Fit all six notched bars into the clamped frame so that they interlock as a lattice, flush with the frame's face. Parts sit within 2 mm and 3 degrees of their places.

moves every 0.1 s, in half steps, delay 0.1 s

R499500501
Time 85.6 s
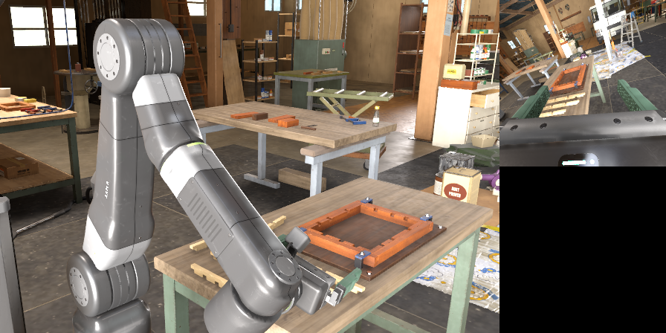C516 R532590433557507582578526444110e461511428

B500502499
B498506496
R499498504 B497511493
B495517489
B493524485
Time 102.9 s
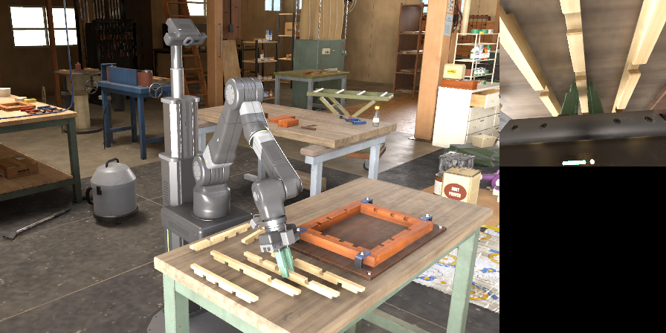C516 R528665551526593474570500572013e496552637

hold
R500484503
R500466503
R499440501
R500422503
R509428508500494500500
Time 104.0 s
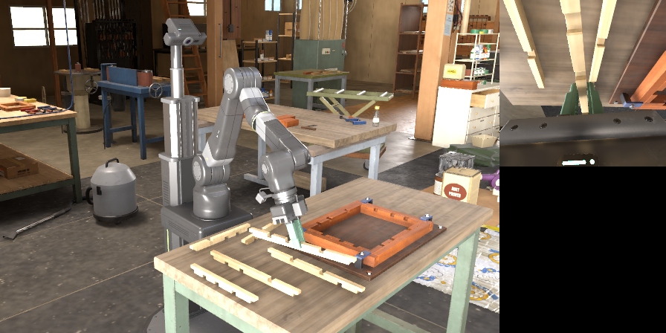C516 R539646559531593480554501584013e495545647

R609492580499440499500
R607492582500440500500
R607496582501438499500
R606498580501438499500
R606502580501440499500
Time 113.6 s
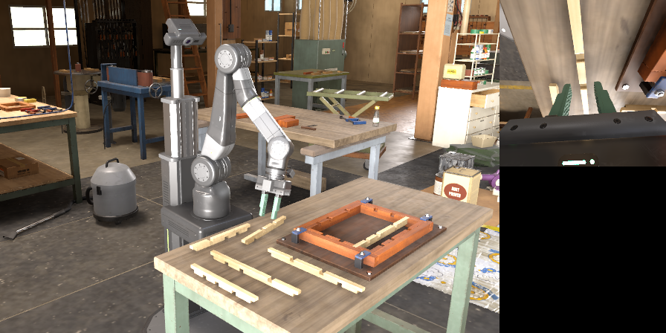C516 R516656628483596476582500443036e485529687

R494544494
R499520501
hold
R499500501
R497498500500500500464
hold
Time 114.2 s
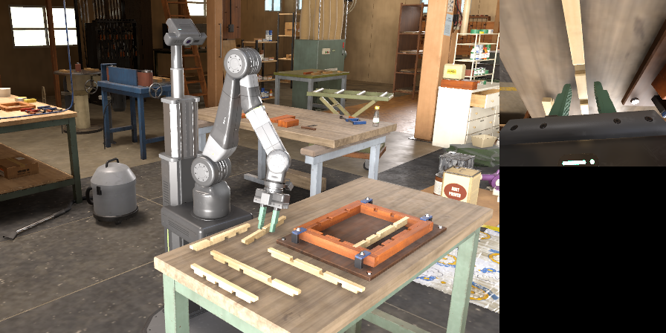C516 R515665627483596476582500443036e494532680

hold
hold
hold
hold
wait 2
R500486500
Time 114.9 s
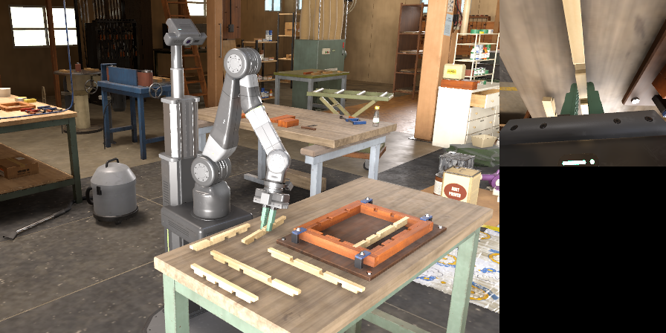C516 R515665627483596476582500443013e494532680

R500468500
R499444501
R501426501
R508430497500494500500
R522446491500484500500
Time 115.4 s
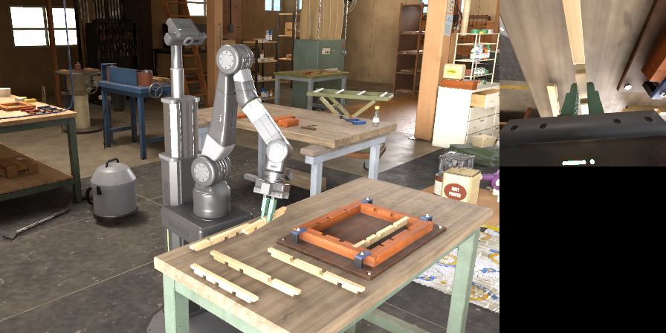C516 R515654627483596476582500443013e485529686

R551468479500466500500
R581482468499448501500
R605490457499434501500
R619492454499424499500
R622496454499420499500
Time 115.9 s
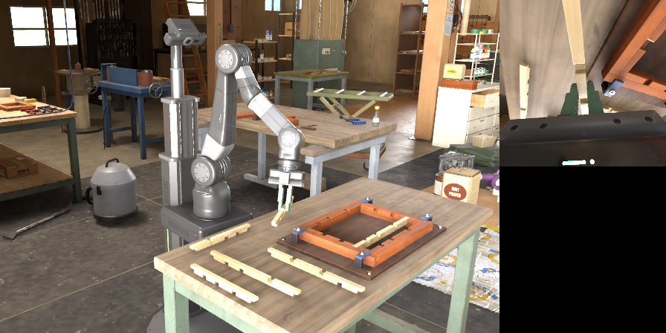C516 R532645620492595471597501477013e487529686

R624498455499420499500
R624504455499420499500
R620508457499424499500
R603508463497434497500
R582510470499446496500
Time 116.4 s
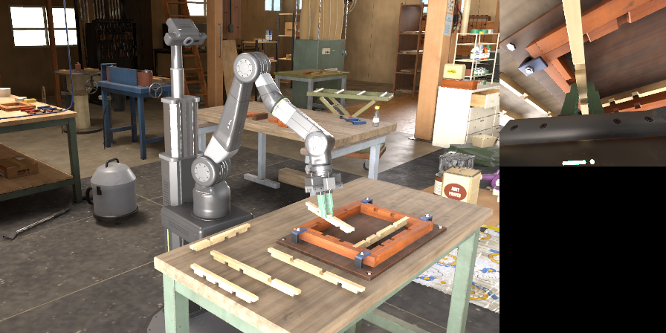C516 R565646608514595473587501549013e503536676

R549518484500466497500
R523526494500482500500
R507526498
R500520500
R496512501
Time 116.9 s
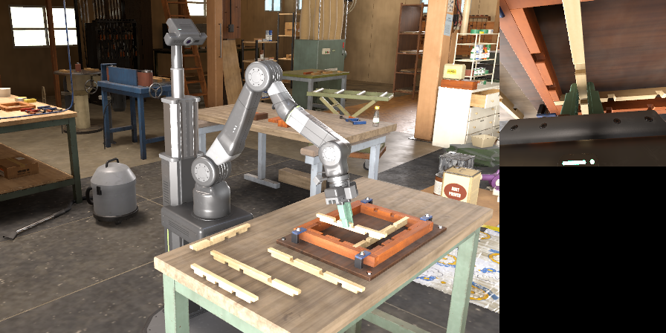C516 R578651603522595478570500572013e512542670

hold
hold
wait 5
R497500500
R497504500
R499508501
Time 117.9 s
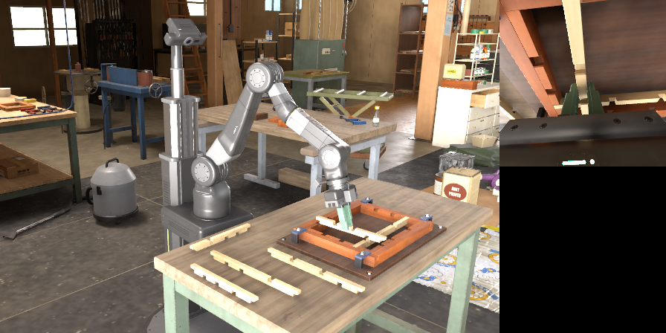C516 R578653603522595478570500572013e513542669

R499510501
R499510501
R497508500
R497508503
R496508504
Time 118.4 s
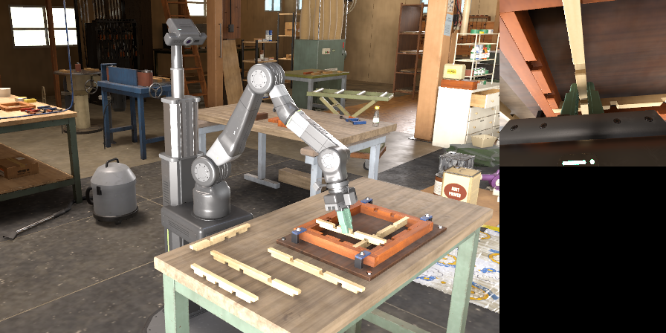C516 R578656603523595478570500572013e514543669

R493506504
R493506504
R496508504
R497512503503500503500
R497512500
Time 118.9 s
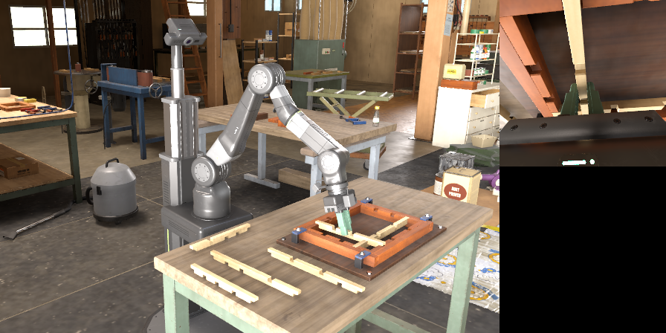C516 R578658604522595478570501572013e514544668

R497512500
R499512501
R499510501
hold
hold
R499498501500500500500
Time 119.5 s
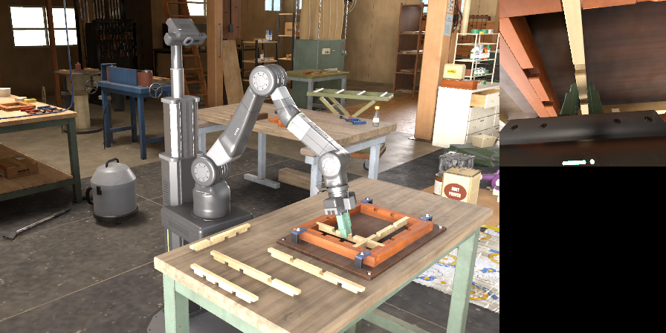C516 R578659604521595479570501572013e516545667

hold
hold
hold
R499498501500500500519
hold
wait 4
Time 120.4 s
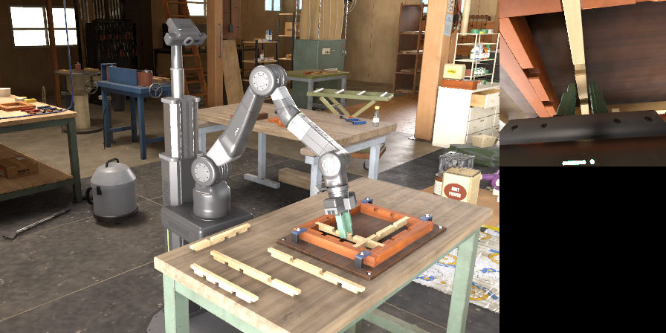C516 R578659604521595479570501572031e515545668

R499498499500500500504
R497492500
R497480500
R497454500
R496434499
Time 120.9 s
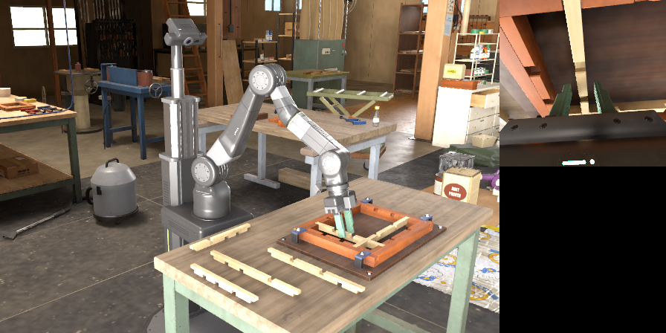C516 R578657604521596479570501572036e515544668

R487440487
R474460472500500497500
R454478447
R437484428497500497500
R425490414497500497500
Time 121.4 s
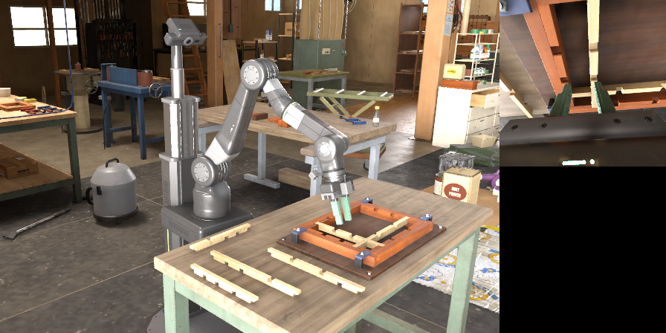C516 R572645597522595479570500572036e507540669

R419494408497500497500
R418502404497500497500
R421510407497500497500
R429514418497502497500
R441512432496502499500
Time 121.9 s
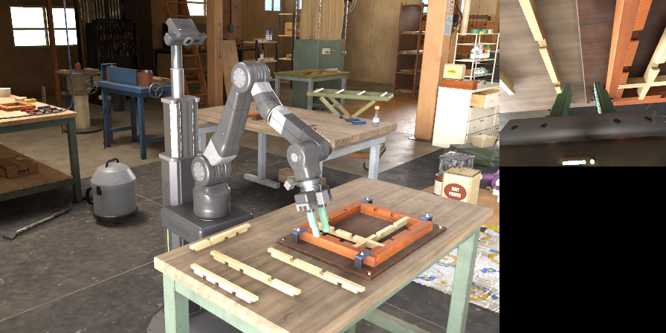C516 R551645572525594477569499572036e500542656

R460508455496500499500
R478504479
R493500493
hold
hold
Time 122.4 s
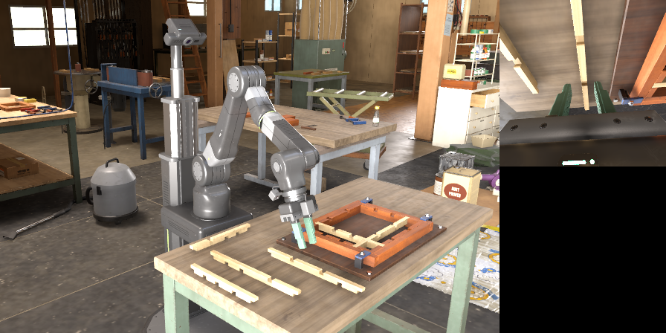C516 R542647561526593475570500572036e497544650

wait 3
R500498503
hold
R500498503
hold
hold
R507518496
R514540488
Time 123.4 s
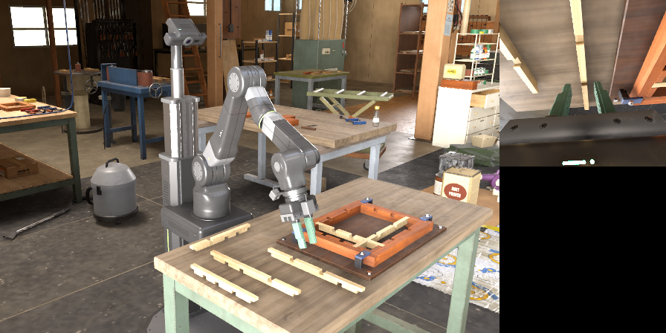C516 R542647561526593475570500572036e497544650

R517566486
R514576488
R508560494
R503534500
R500514503
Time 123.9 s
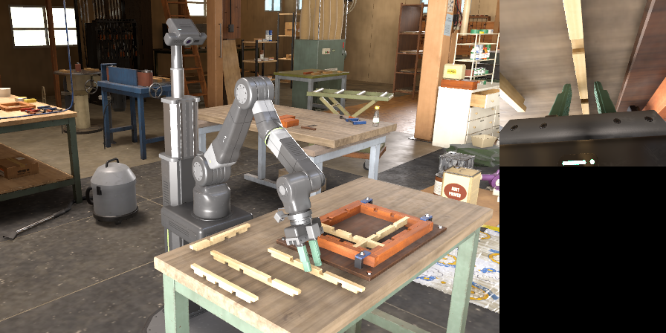C516 R546664558526593475570500572036e503552642

hold
R499498501
R499496501500500500464
hold
hold
hold
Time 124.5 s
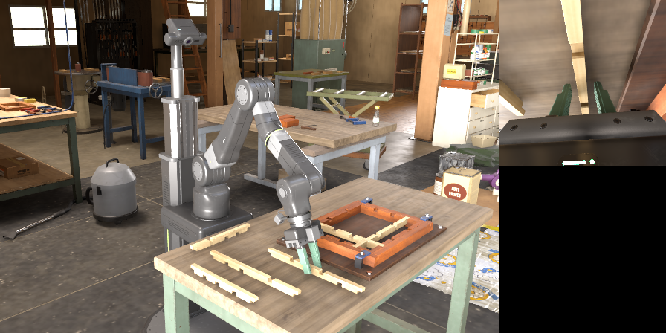C516 R546665558526593475570500572034e504553641

hold
hold
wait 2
R499484501
R499468501
R499442501
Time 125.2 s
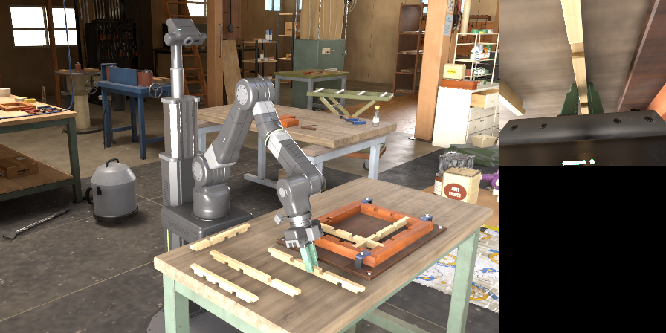C516 R546664558526593475570500572013e504553642

R500424503
R506426508500506500500
R516446518500514500500
R536468540500532500500
R555482561500548500500
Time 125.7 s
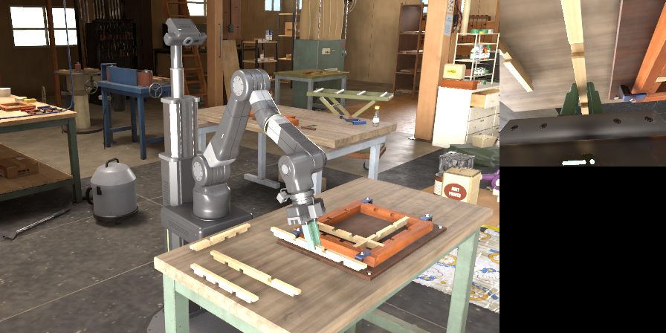C516 R547648560524593474573500568013e501546649

R571490579500560500500
R575492586499566499500
R579492591499570499500
R579496593499572499500
R581500595500574500500
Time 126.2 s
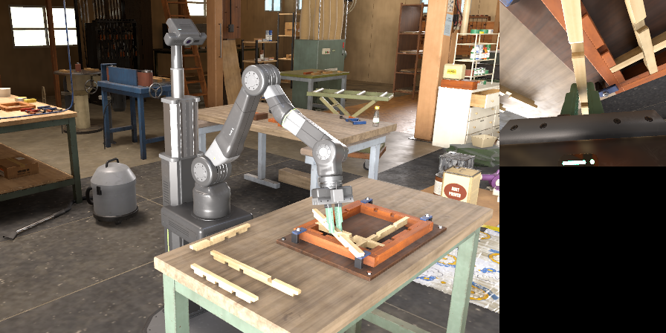C516 R566644580507593464598500519013e511544663

R581502595501574499500
R579504593500572497500
R577508593499572499500
R568508585500564500500
R555510570500552500500
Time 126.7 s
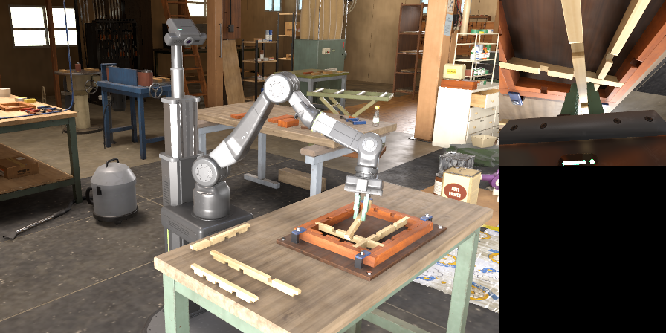C516 R588645606482593467588500453013e529553672

R533516543501534499500
R516526521501516499500
R504526507
R500522503
R497512500
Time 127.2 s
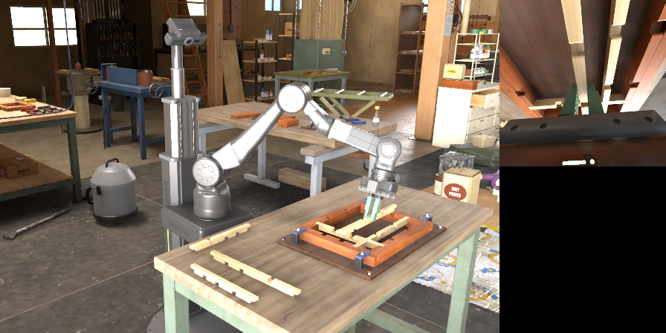C516 R597651616474593473572500431013e539561674

R497504500500502500500
R497498500
hold
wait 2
R496498499
R494498497
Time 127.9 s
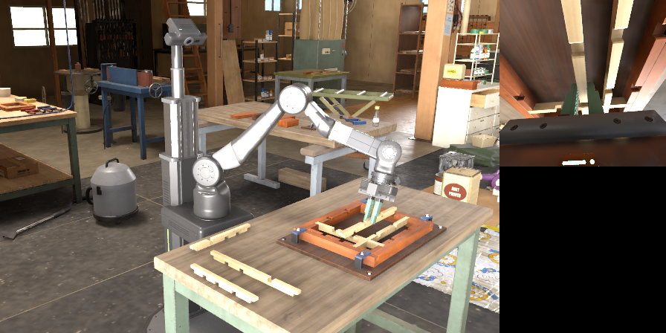C516 R597653617474593473571500430013e540561674

hold
hold
hold
R497500500
R497504500
R497508500
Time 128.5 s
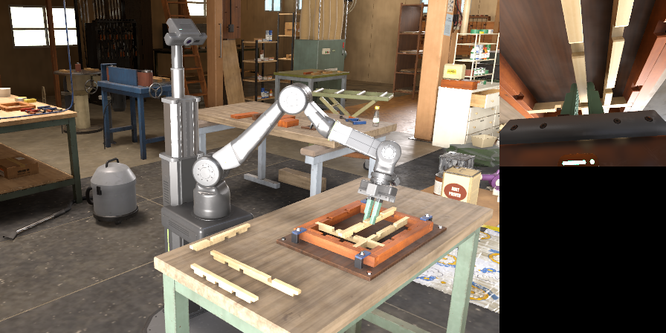C516 R597653616474593473571500430013e539561674

R497510500
R497510500
R499508501
R499506501
R500506503
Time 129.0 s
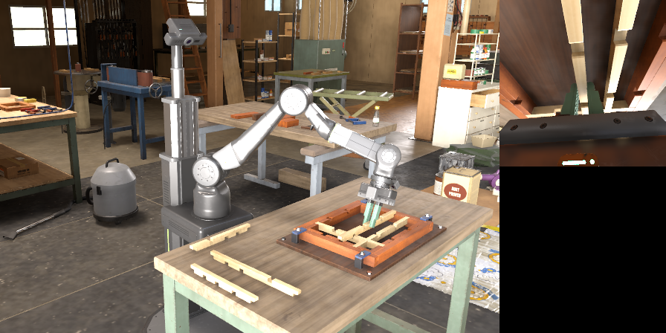C516 R597656616473593473571500430013e540562674

R501506504
R501506504
R500508503
R499508501503500497500
R497508500
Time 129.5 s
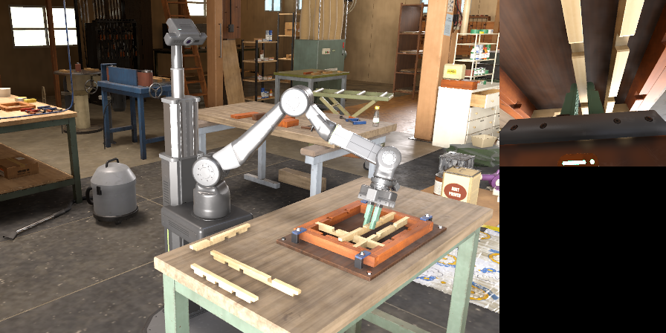C516 R597658617473593473571500430013e541563674

R496508499
R496510499
R497508500
R497506500499500499500
hold
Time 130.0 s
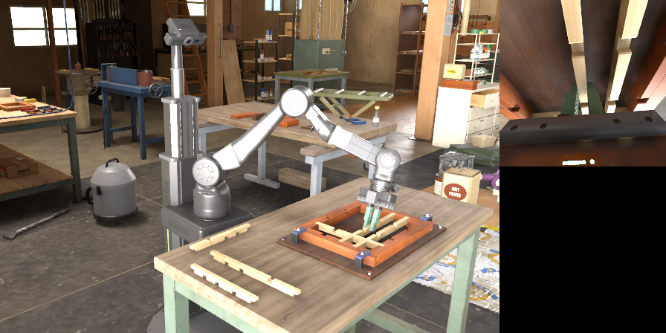C516 R597659617475593474572500430013e541563673

hold
R497498500
hold
hold
hold
R497498500500500500519
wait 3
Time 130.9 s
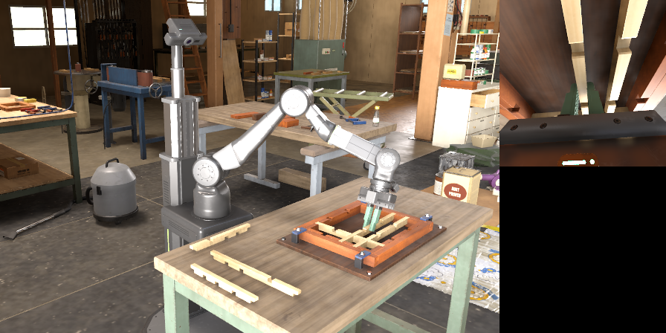C516 R597659617475593474572500430013e541563673

hold
hold
R497496500500500500504
R497488500
R497474500
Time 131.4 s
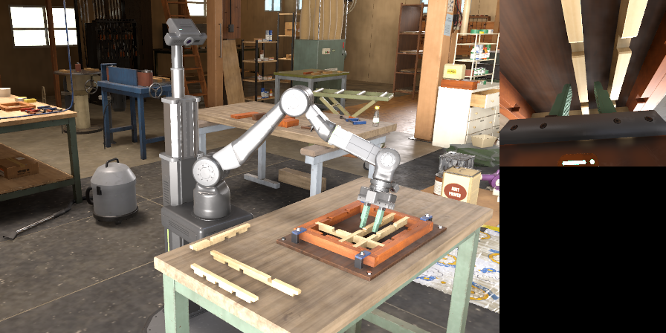C516 R597659617475593474572500430036e541563673

R497448500
R492430500501496499500
R476444499503482497500
R456470496506466494500
R429486496510444493500
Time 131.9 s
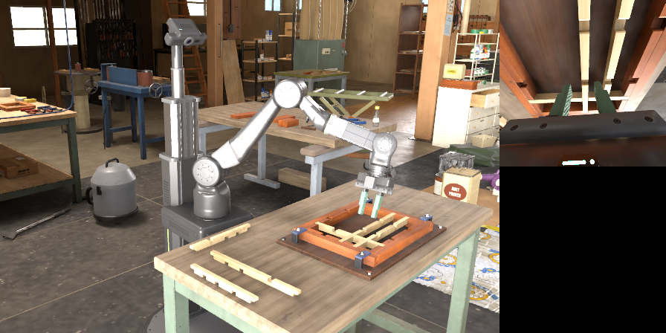C516 R594646616479594473578500437036e535557675

R405490497514424494500
R392492499517414494500
R388494500520412497500
R385494501518412501500
R385494501518410504500
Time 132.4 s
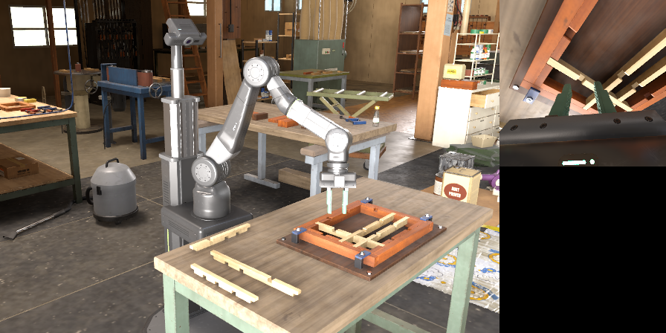C516 R568645616501598481600500506036e510539677

R384496502519410507500
R383498501517410511500
R381500502514408514500
R380500501513408515500
R378500499510410518500
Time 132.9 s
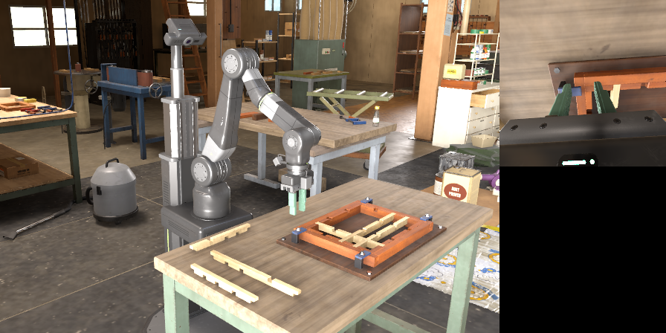C516 R536644616502600499562500579036e492532677

R375504496507410521500
R377506495503410523500
R377506492500410523500
R378504491496410521500
R381506491493410521500
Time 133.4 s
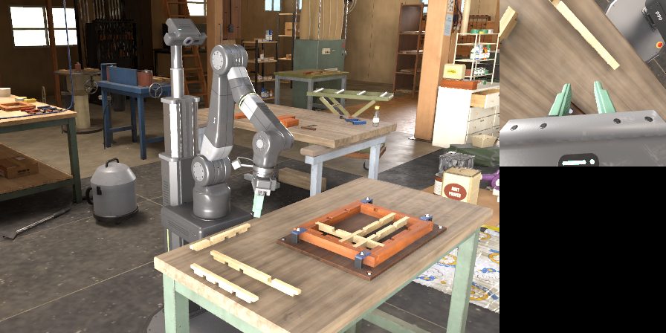C516 R503646614484599497483500598036e482529679

R394506489490418519500
R412504490492432514500
R443502492493456510500
R472502495496476507500
R491500497
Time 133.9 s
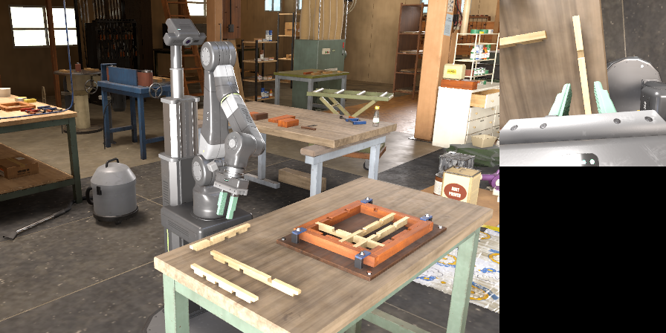C516 R480647613480596480430500572036e473527686

R497500500499498501500
hold
R500498500
R499502499
R493518493
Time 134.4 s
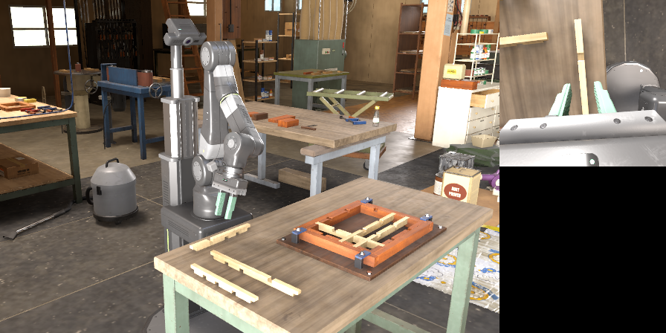C516 R480647612479595479429500570036e472527687

R487538487
R487564485
R487578487
R491562492
R496534499
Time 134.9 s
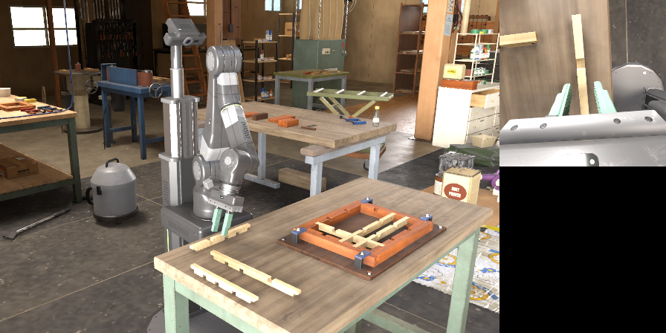C516 R476662609479596479429499570036e478530674

R500512503
R501502501
hold
R499500501501500499464
hold
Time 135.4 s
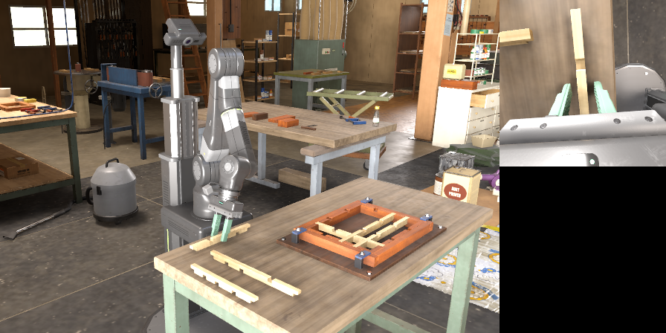C516 R476665609479596479429500570036e480532669

hold
R501498501
hold
hold
hold
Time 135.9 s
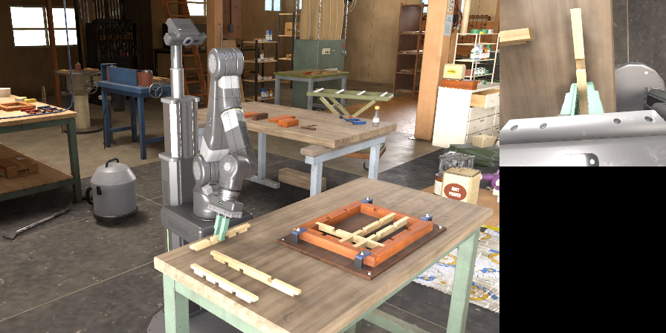C516 R476665609480596480429500570013e480532669

hold
hold
hold
R501500501
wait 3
R500486500
R500468500
R501442501
R503424503499502501500
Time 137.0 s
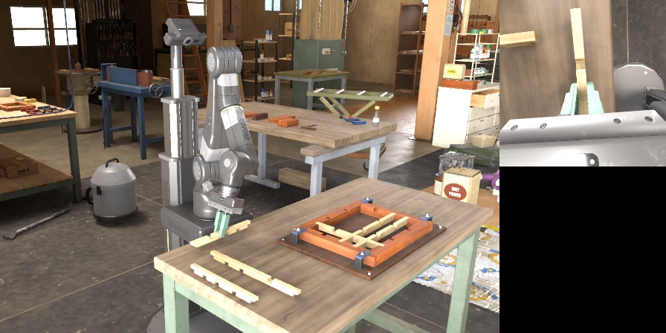C516 R477660609480596480429500570013e478530672

R510428504499506501500
R524448504500510500500
R557472502501522499500
R589488503501536499500
R612494505500546500500
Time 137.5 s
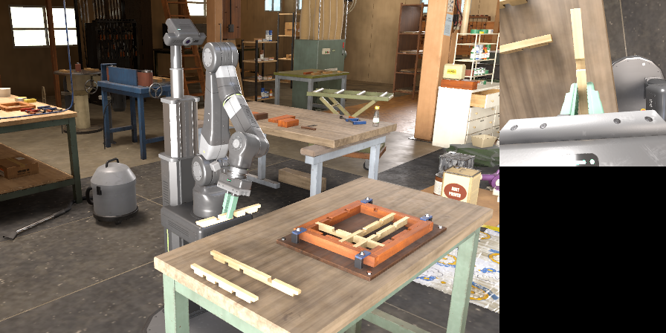C516 R486646610477596482438500579013e475527684

R625492509501552499500
R630494509501554499500
R630496509501554499500
R629498508500554497500
R629498508500554497500
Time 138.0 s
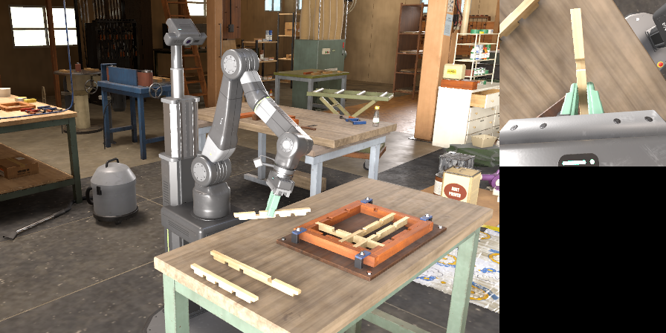C516 R520645612471596495483500598013e492532675

R632500508501552499500
R632502508500552497500
R632504508500554497500
R629504508500554497500
R630508506500554497500
